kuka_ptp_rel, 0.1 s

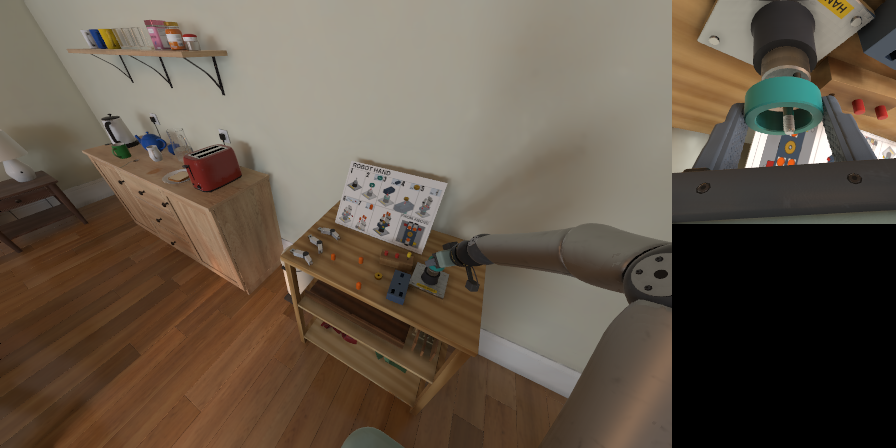R joints 14 34 28 106 12 16 134, 630 155 901, 42 37 -83, -67 75 0, 57. Torso joints 463. Base. Camera 7 193 1486, 67 39 -63, 51 -86 0

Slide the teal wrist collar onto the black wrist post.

PTP_REL {A1 -0.13, A2 0.09, A3 -0.05, A4 0.12, A5 0.01, A6 -0.23, A7 0.02}
GRIP(46.6)
